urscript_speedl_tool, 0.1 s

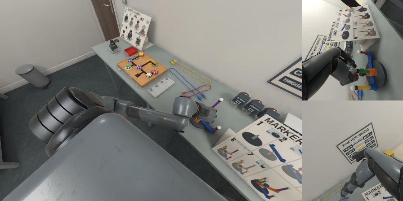R 489 132 115, -17 45 88, 98 12 13, 96, tips 17 -13 122, 29 106 123, 6 107 125, -18 107 121. L 277 492 224, 33 82 46, -90 14 41, 10, tips 17 -26 123, 25 -59 125, 6 -45 63, -14 -43 56. Base. Head 37 57. Camera 632, 0 84 54, 100 0 0

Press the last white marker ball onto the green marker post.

speedl(in_tool([0.000, 0.000, 0.000, 0.00, 0.00, 0.00]), a=5) # right
rq_move(0) # right
set_thumb([0.000, 0.000, 0.000]) # right
set_index([0.000, 0.000, 0.000]) # right
set_middle([0.000, 0.000, 0.000]) # right
set_ring([0.000, 0.000, 0.000]) # right
speedl(in_tool([-0.066, -0.013, -0.086, 0.08, 0.03, 0.12]), a=5) # left
rq_move(196) # left
set_thumb([-0.001, 0.051, -0.001]) # left
set_index([0.011, -0.087, -0.001]) # left
set_middle([0.000, 0.010, 0.040]) # left
set_ring([0.000, 0.000, 0.040]) # left
set_base([0.000, 0.000, 0.00])
set_head([0.00, 0.00])
